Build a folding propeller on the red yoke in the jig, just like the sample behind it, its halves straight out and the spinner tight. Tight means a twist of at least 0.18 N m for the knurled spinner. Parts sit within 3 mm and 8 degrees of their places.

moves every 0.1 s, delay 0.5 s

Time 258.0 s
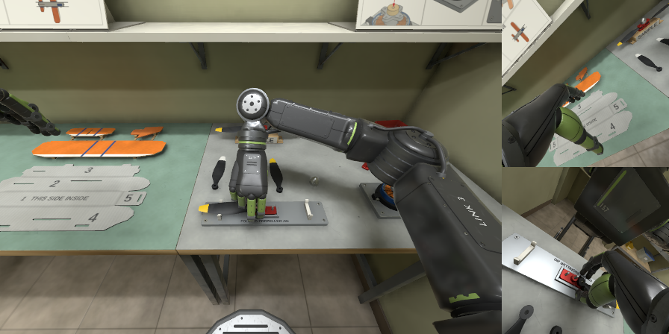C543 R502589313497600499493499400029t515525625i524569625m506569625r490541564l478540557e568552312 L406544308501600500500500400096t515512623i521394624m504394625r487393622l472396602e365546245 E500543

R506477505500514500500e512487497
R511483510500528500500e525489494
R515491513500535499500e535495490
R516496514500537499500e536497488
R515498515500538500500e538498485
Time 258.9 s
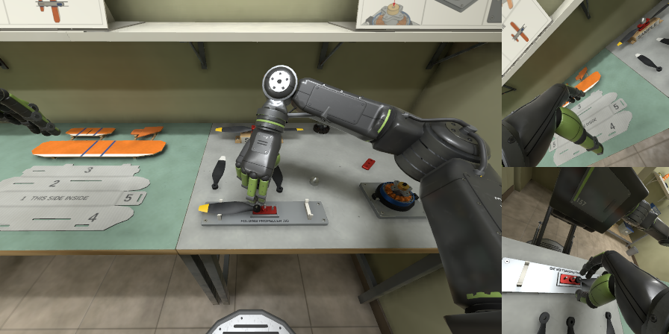C543 R506580317498600500453499412029t515525625i524569625m506569625r490540566l479539559e578547309 L406543308501600500500500400096t515512623i521394624m504394625r487393622l472396602e365546245 E500543

R514499514500536500500e525492481
R512502512500532500500
R511505509500526500500
R507512505500517500500
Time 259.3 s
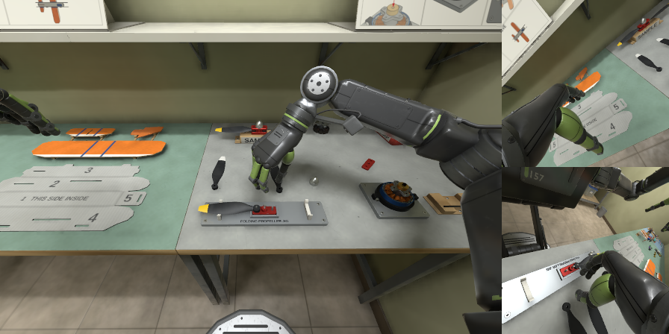C543 R512580324499600501413499451029t515525625i524569625m506569625r490540566l479539559e593546302 L406543308501600500500500400096t515512623i521394624m504394625r487393622l472396602e365546245 E500543

R504516503500508500500
R501512501
R501505500
R501501499
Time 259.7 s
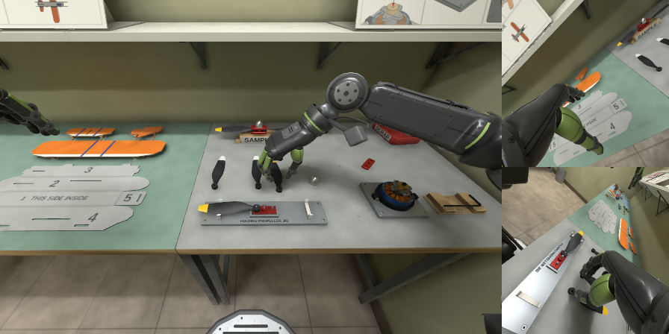C543 R517580330500600501400500500029t515525625i524569625m506569625r490540566l479539559e604543294 L406543308501600500500500400096t515512623i521394624m504394625r487393622l472396602e365546245 E500543

hold
hold
hold
R501507499
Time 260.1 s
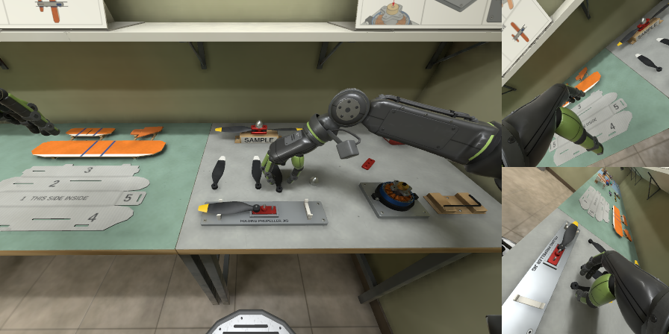C543 R519586332500600501401500511029t515525625i524569625m506569625r490540566l479539559e606545292 L406543308501600500500500400096t515512623i521394624m504394625r487393622l472396602e365546245 E500543

R501514499
R501516500
R501513500t500506500i500495500m500496500
R501508500
R501503499t500506500i500495500m500496500
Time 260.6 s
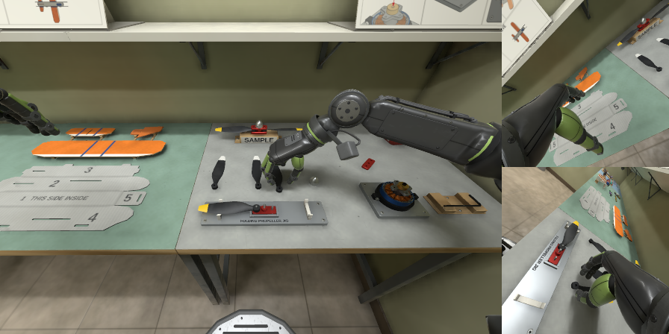C543 R519587331500600501401500511029t515525625i524569625m506569625r490540566l479539559e607546292 L406543308501600500500500400096t515512623i521394624m504394625r487393622l472396602e365546245 E500543

R501500499t500506500i500495500m500496500
Rt500505500i500495500m500496500
Rt500506500i500494500m500496501
Rt500501499i500499499m500495500
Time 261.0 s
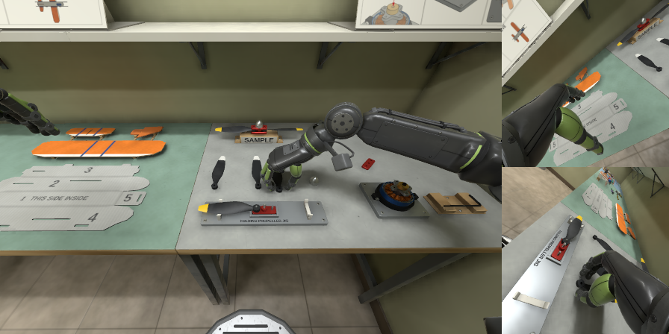C543 R519593332500600501401500511022t515529625i524565626m506566625r490540566l479539559e607549292 L406543308501600500500500400096t515512623i521394624m504394625r487393622l472396602e365546245 E500543

Ri500500499m500495500
Rt500504499i500497499m500499499
Rt501511497i499494499m500498498r500500499l500500499
Rt501516495i499492498m500496497r500500497l500500497
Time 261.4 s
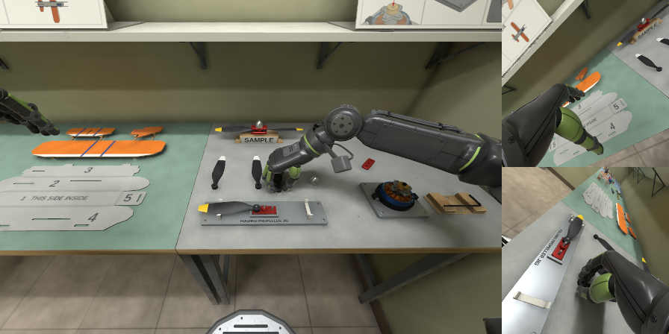C543 R519593331500600501401500511013t515533625i524561626m506562625r490540566l479539559e607549292 L406543308501600500500500400096t515512623i521394624m504394625r487393622l472396602e365546245 E500543

R501498500m500494498
R501490500t502513496i498492498m500494498r500500497
R500479499500502500500r500500497l501501498e501487498
R499470495500509500500m499493497l501501498
